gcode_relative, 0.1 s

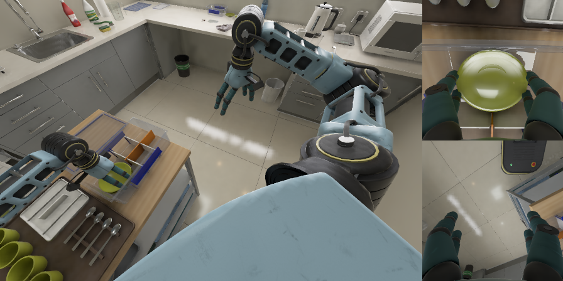R 399 -331 231, 0 0 -100, 0 100 0, 112, tips 19 -66 131, 19 66 131, -19 66 131, -19 -66 131. L 476 169 44, 0 0 -100, 84 54 0, 109, tips 18 62 131, 19 -64 131, -19 -65 131, -19 61 132. Base. Camera 113 -40 577, 46 -31 -83, -55 -83 0

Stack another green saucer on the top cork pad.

T2 G91 G1 X0.0 Y0.0 Z0.0 A0.0 B0.0 C0.0 S94.7
T2 M100 (thumb) 0.5 6.8 -0.9
T2 M100 (index) -1.0 -8.3 -1.0
T2 M100 (middle) -1.0 -8.3 -1.1
T2 M100 (ring) -1.0 7.8 -1.0
